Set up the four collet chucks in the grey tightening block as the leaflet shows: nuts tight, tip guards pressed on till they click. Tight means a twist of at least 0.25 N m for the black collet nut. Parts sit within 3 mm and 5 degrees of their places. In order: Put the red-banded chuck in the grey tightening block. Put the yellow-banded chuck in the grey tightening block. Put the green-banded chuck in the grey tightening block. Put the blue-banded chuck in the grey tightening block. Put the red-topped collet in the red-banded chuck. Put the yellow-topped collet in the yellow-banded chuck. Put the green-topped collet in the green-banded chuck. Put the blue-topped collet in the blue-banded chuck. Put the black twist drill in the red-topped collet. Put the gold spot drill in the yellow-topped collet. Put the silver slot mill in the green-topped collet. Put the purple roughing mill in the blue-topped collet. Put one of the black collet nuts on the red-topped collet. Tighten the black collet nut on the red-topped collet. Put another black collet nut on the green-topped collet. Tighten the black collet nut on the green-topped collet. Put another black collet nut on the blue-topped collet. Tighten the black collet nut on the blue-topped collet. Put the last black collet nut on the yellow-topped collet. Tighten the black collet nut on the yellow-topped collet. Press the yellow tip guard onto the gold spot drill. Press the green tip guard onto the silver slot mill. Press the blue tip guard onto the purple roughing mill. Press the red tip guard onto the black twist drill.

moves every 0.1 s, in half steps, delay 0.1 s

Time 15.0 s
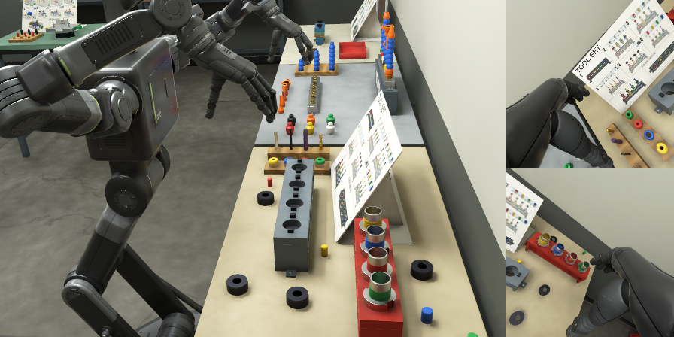C528 R489595489500600500599500486096t515488623i521606624m504606625r487607622l472604602e397573462 L518619659500600499408501539096t515512623i521394624m504394625r487393622l472396602e453607723

L478514620500510502500
L479514616500510500500
L480514608502508500500
L484512591502506500500
L489506566500506500500
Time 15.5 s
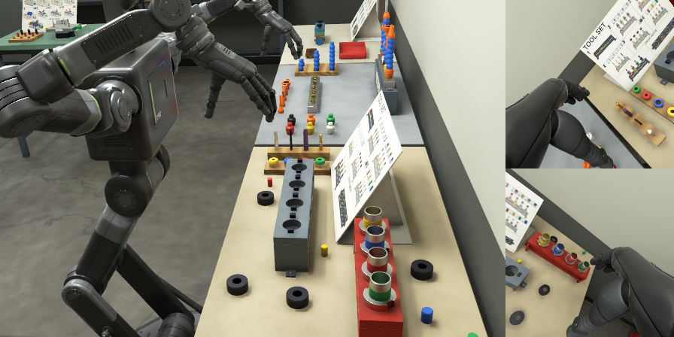C528 R489594489500600500599500486096t515488623i521606624m504606625r487607622l472604602e397573462 L513623686500600500411501545096t515512623i521394624m504394625r487393622l472396602e427604728

L495504537
hold
hold
hold
hold
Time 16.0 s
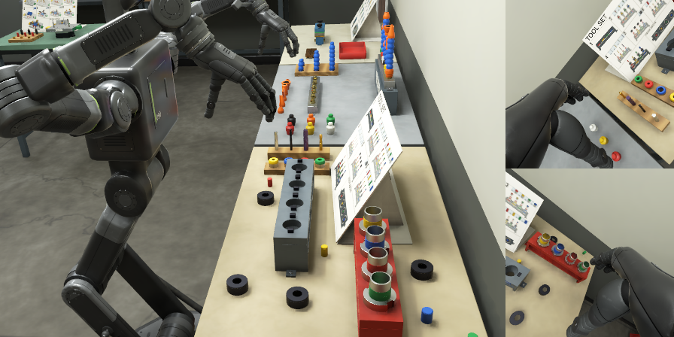C528 R489594489500600500599500486096t515488623i521606624m504606625r487607622l472604602e397573462 L512623691500600499412501547096t515512623i521394624m504394625r487393622l472396602e424603728

hold
L504498497
hold
hold
L504500497
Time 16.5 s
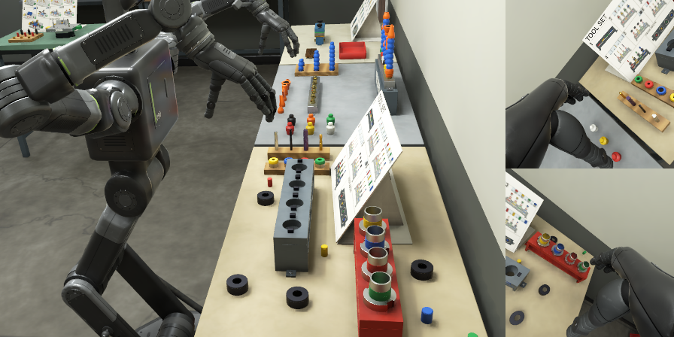C528 R489594489500600500599500486096t515488623i521606624m504606625r487607622l472604602e397573462 L512623691500600499412501547096t515512623i521394624m504394625r487393622l472396602e424603728

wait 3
R504500499504500499500
R508500503512502496500
R511500507519504493500e495514495
R515498508527504490500e491518493
R519494510537504487500e491524491
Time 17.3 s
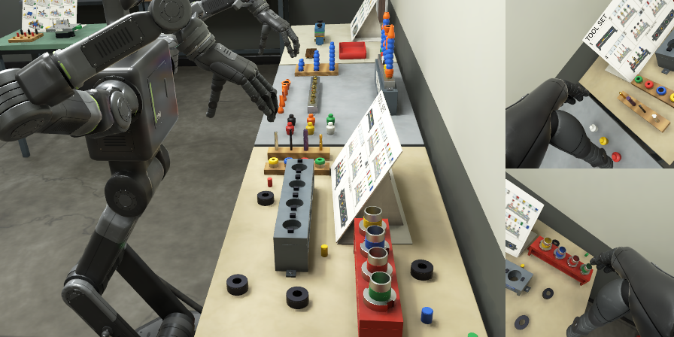C528 R490594491503600509599498485096t515488623i521606624m504606625r487607622l472604602e397576461 L512623691500600499412501547096t515512623i521394624m504394625r487393622l472396602e424603728

R524490513544506484500e490532487
R528484514552508481500e492538487
R534478516562510480500e494546485
R538468513570512479500e498552484
R542458511578512478500e502556484
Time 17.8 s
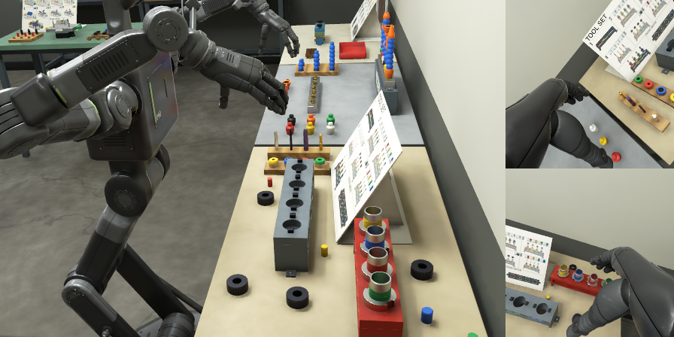C528 R497590496520585549597491476096t515488623i521606624m504606625r487607622l472604602e395585458 L512623691500600499412501547096t515512623i521394624m504394625r487393622l472396602e424603728

R545448504586512479500e508562483
R548440496594512477500e514564484 L502498500
R552434485600512481500e522566485
R557430472605512482500e530566486
R561432458611512485500e541562489
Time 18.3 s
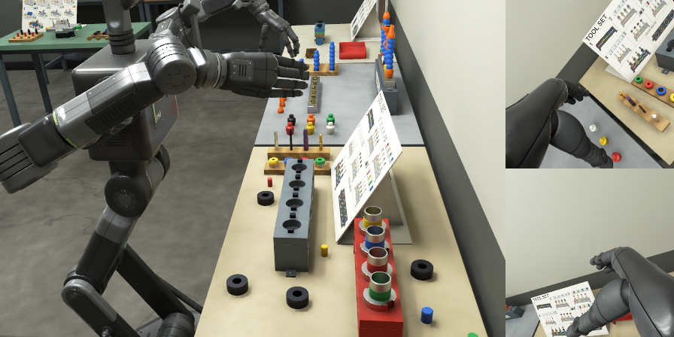C528 R509574497538523590592499462096t515488623i521606624m504606625r487607622l472604602e399601454 L512623690500600499412501547096t515512623i521394624m504394625r487393622l472396602e424603728

R567438445616512489500e549564491
R574454436618510494500e560560494 Le502506500
R586468430621508500500e570550499
R594484431624506504500e579538504
R597500437626502508500e586530509
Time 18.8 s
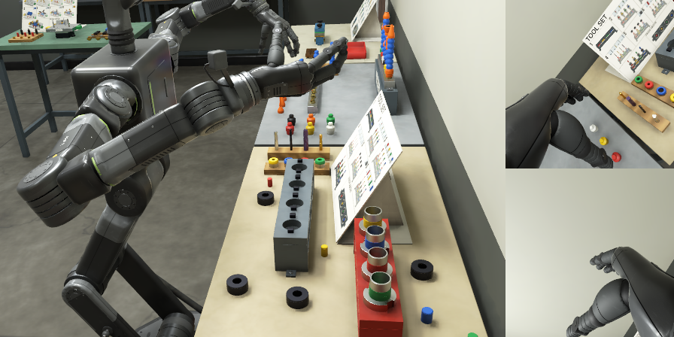C528 R529558479545430556589535472096t515488623i521606624m504606625r487607622l472604602e415615454 L512623690500600499412501547096t515512623i521394624m504394625r487393622l472396602e425604728

R596514447628500509500
R591524458630496509500
R581528469630496505500e592520526
R565528475625496500500e587508529
R549524473624500494500e576496528
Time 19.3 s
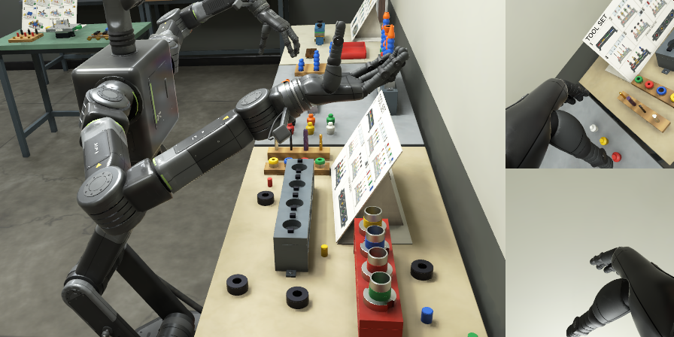C528 R550562465548419467588542523096t515488623i521606624m504606625r487607622l472604602e438620459 L513623691500600499412500547096t515512623i521394624m504394625r487393622l472396602e425604728

R536524467626502491500e570492529
R525528462628504489500e562484528
R520536467632504489500e558478529
R518546482634506488500e554476529
R514550502630508491500e548472528
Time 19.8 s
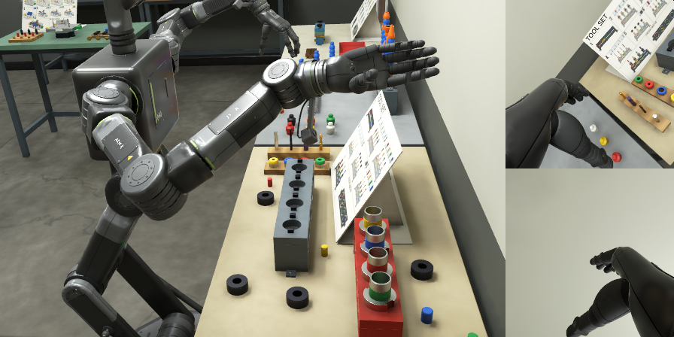C528 R557572456542480411590499543096t515488623i521606624m504606625r487607622l472604602e453616466 L513623691500600499412501547096t515512623i521394624m504394625r487393622l472396602e425604728

R511552523625512496500e548466530
R507552541619514502500e544466530
R503554554612514507500e538466527 Le500498500
R497554557601514515500e529464522
R492554549583514519500e518470514
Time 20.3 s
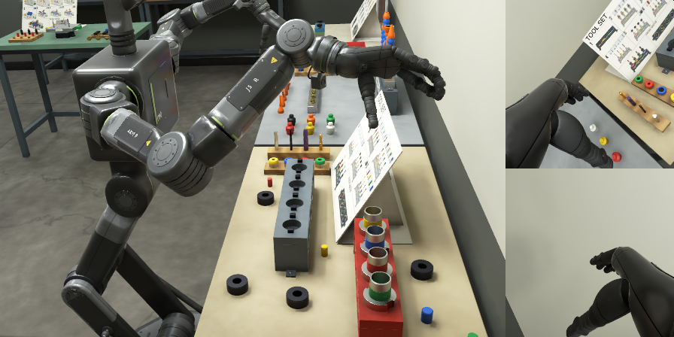C528 R559589466532568434594468512096t515488623i521606624m504606625r487607622l472604602e463608472 L513623691500600499412500547096t515512623i521394624m504394625r487393622l472396602e425604728

R493556535568510523500e510476511 Le502502500
R491550523555508523500e505478505
R491546511547506522500e500482502
R491542505539504519500e496490499
R490536501532504516500e494490497 Le500496500
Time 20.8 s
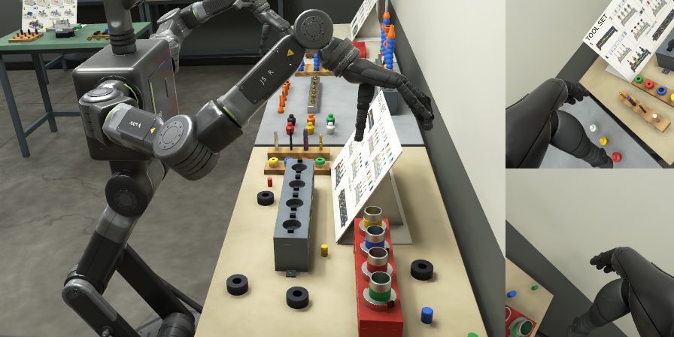C528 R557603475512596476599486491096t515488623i521606624m504606625r487607622l472604602e464603474 L513623691500600499412500547096t515512623i521394624m504394625r487393622l472396602e425604728

R490530499528504512500e493494495
R492522497524504511500e491490495
R494520497519502510500e494492497
R494510497515502506500
R496508499510502503500
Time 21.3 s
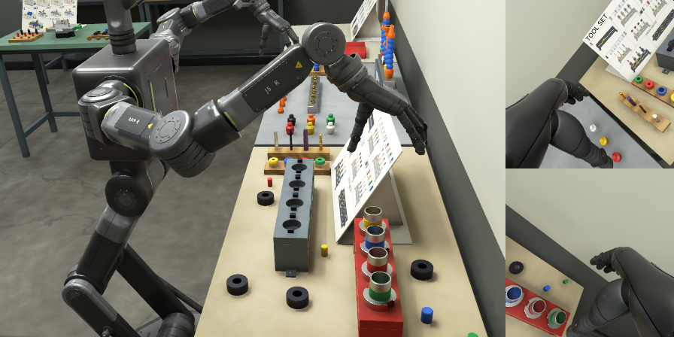C528 R555610476501600496599498487096t515488623i521606624m504606625r487607622l472604602e463602473 L513624691500600499412500547096t515512623i521394624m504394625r487393622l472396602e425604728

R496502499506502501500
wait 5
R498498498
hold
hold
hold
hold
Ri501500500r500489501l500498501
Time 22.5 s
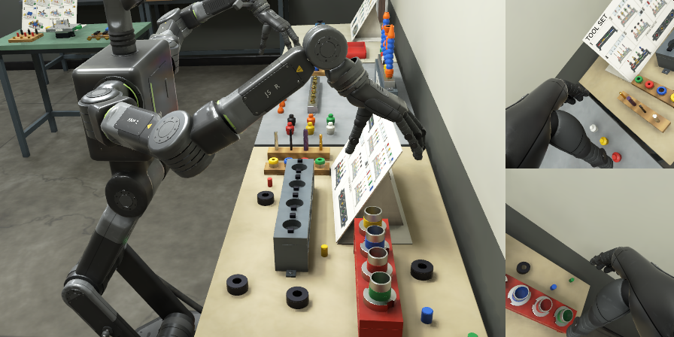C528 R554611476500600500599500486096t515488623i521606624m504606625r487607622l472604602e463602473 L513623691500600499412500547096t515512623i521394624m504394625r487393622l472396602e425604728

Ri502500500m501500500r500458494l502476507
Ri502500500m502500500r502437467l506446496
Rm502500500r503451448l507440468
Rr502479458l505464455
Rl501490466
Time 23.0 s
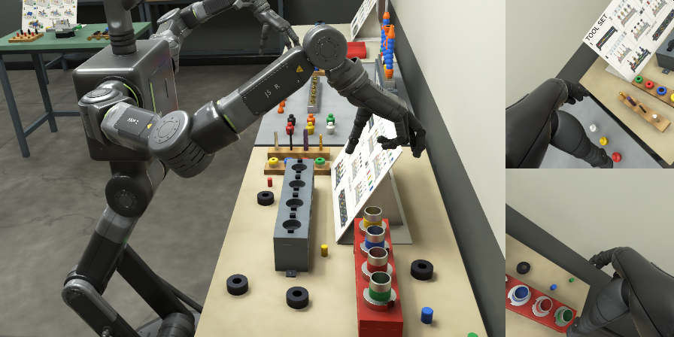C528 R554611476500600500599500485096t515488623i523606624m506606625r490539572l479538569e463602473 L513623691500600499412500547096t515512623i521394624m504394625r487393622l472396602e425604728

hold
Ri500498501r500501495l500501495
R498512498t500506501i500491501m500494500r500501496l501501497
R498532498t500511501i500486501m500488500
R498560498t500512501i501488500m500488500
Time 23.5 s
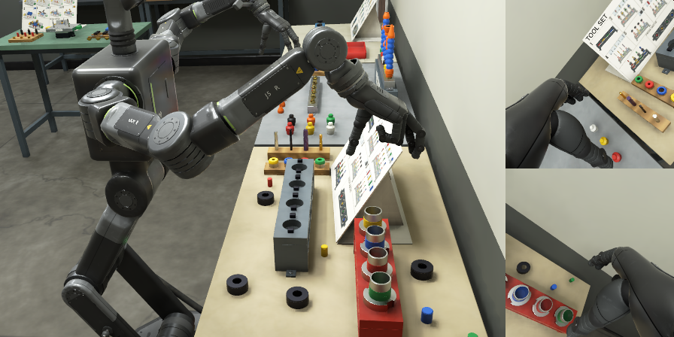C528 R554614476500600500599500486089t515494624i523596626m506600625r490540566l479539560e462604472 L513623691500600499412500547096t515512623i521394624m504394625r487393622l472396602e425604728

R498582498t500506500i501497500m500489500
R498598498t500505500i500498500m500495500
R500604498t500504500i500498500m500499500
R500606498t500513501i499492500m500496500r500500498l500500498e476542485
R498608498t500503500i500499500m500498500r500500499l500500499
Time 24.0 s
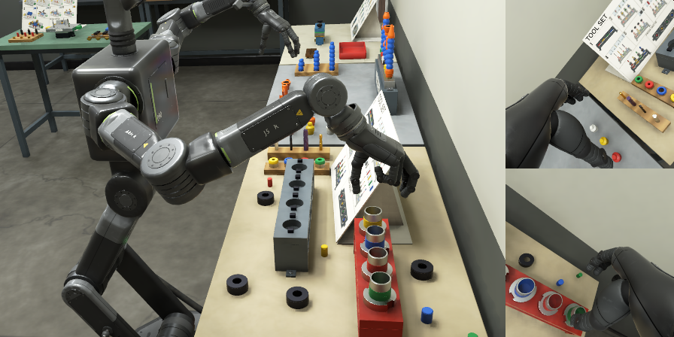C528 R554637476500600500599500486068t515506625i524588626m506590625r490540566l479539559e457615468 L513623691500600499412500547096t515512623i521394624m504394625r487393622l472396602e425604728

R498604498t500499500m500499500l500500501
R498600498r500500501l500500501
R498586500
R498566500
R498540500t500499500
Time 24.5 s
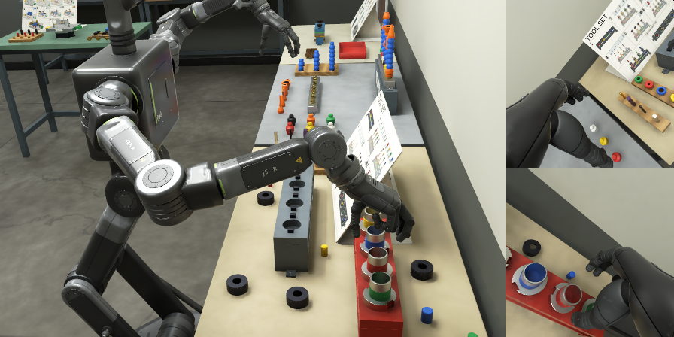C528 R554660476500600500599500486069t515505625i524589626m506589625r490540566l479539560e453624467 L513623691500600499412500547096t515512623i521394624m504394625r487393622l472396602e425604728

R498518498
hold
hold
R500502500t500499500m500499500
R502522500t500503500i500496500m500495500
R502544502
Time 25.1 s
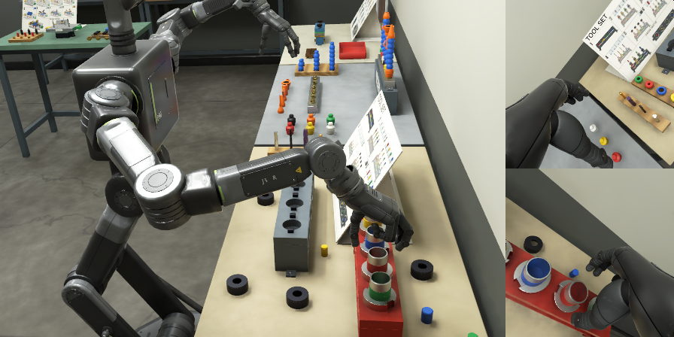C528 R554663476500600500599500485069t515504625i524589626m506588625r490540566l479539560e453626467 L513623691500600499412500547096t515512623i521394624m504394625r487393622l472396602e425604728

R502556502t500503500i500496500m500495500
R502554502t500503500i500496500m500495500
R500534500t500504500i500496500m500495500
R498514498i500495500m500495500
R498500498500500500500t500504500i500495500m500495500
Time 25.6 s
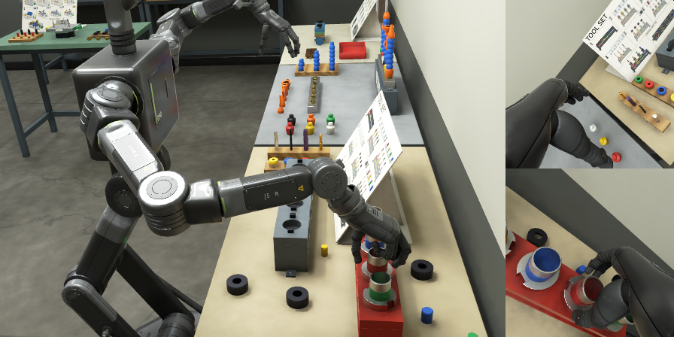C528 R554674476500600500599500486055t515510625i524581626m506579625r490540566l479539560e452630468 L513623691500600499412500547096t515512623i521394624m504394625r487393622l472396602e425604728

Rt500504500i500495500m500495500
Rt500504500i500495500m500495500
Rt500504500i500495500m500495500
Rt500504500i500494500m500495500
R500500498t500505500i500494500m500495500
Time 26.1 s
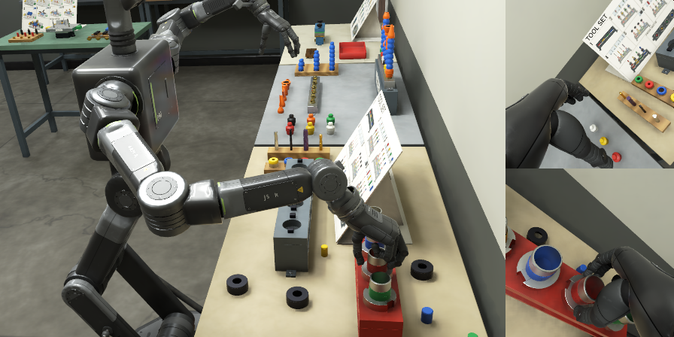C528 R554675476500600500599500486043t515515625i524573626m506572625r490540566l479539560e452630468 L513623691500600499412500547096t515512623i521394624m504394625r487393622l472396602e425604728

Rt500505500i500494500m501500500
Rt500505500i500499500
R498502500t500502500
Rt501515497i499491498m499491498r500500499l500500499
Rt502529491i498483495m499484494r500500497l501500497
